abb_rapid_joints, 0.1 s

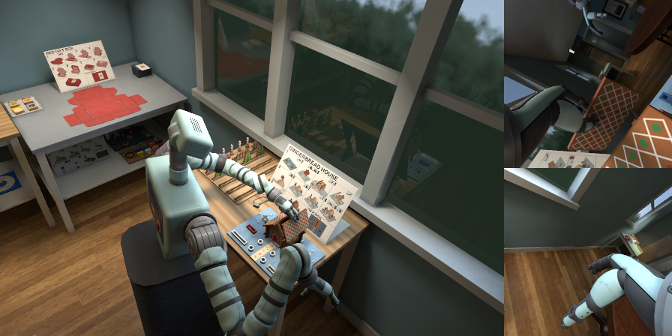R joints 0 61 45 130 155 164 152, 307 -517 278, 0 0 -100, 70 -71 0, 81, tips 13 -10 103, 18 89 104, 3 90 105. L joints 54 26 -54 106 44 -42 18, 462 -120 179, 44 -43 -79, -17 82 -55, 3, tips 12 -34 105, 18 -49 106, 3 -49 107. Torso joints 294. Base. Camera -182 -951 1297, 35 68 -64, 91 -42 5
T_ROB_R: MoveAbsJ [0.1,61.2,45.1,129.8,154.9,163.5,152.2], vmax, fine, tool0;
T_ROB_R: g_MoveTo 80.6;
T_ROB_R: Set_thumb [12.6,-10.3,103.3];
T_ROB_R: Set_index [17.8,89.0,104.3];
T_ROB_R: Set_middle [3.4,89.6,105.3];
T_ROB_L: MoveAbsJ [53.6,25.9,-54.2,106.4,43.6,-41.9,18.5], vmax, fine, tool0;
T_ROB_L: g_MoveTo 2.8;
T_ROB_L: Set_thumb [12.4,-33.6,104.6];
T_ROB_L: Set_index [18.3,-49.4,106.4];
T_ROB_L: Set_middle [3.1,-48.6,106.6];
Set_torso [294.0];
Set_base [0.0,0.0,0.0];

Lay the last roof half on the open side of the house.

T_ROB_L: MoveAbsJ [53.5,26.3,-54.6,106.3,43.8,-40.6,17.5], vmax, fine, tool0;
T_ROB_L: g_MoveTo 0.0;
T_ROB_L: Set_thumb [11.3,-41.2,101.9];
T_ROB_L: Set_index [18.1,-46.5,105.4];
T_ROB_L: Set_middle [3.7,-44.0,104.5];
Set_base [0.1,0.1,0.0];
